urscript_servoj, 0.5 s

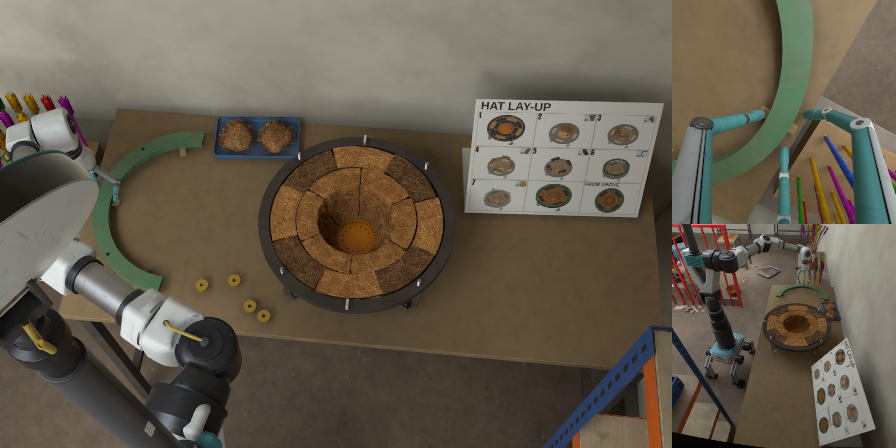R joints 97 11 117 48 -114 -73 -62, 572 -611 30, -5 -1 -100, 99 14 -5, 68, tips 0 -40 199, 35 20 199, -35 21 199. Torso joints 310. Base. Camera -336 156 1748, 17 -44 -88, -95 -31 -2
servoj([1.6859, 0.1880, 2.0343, 0.8368, -1.9820, -1.2715, -1.0875])
rq_move(156)
set_thumb([0.000, -0.040, 0.199])
set_index([0.035, 0.020, 0.199])
set_middle([-0.035, 0.021, 0.199])
set_torso([0.310])
set_base([0.000, 0.000, 0.0000])

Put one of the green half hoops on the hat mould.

servoj([1.6852, 0.1883, 2.0340, 0.8355, -1.9814, -1.2711, -1.0869])
rq_move(198)
set_thumb([0.000, -0.030, 0.199])
set_index([0.021, 0.012, 0.199])
set_middle([-0.021, 0.012, 0.199])
set_base([0.000, 0.000, -0.0002])
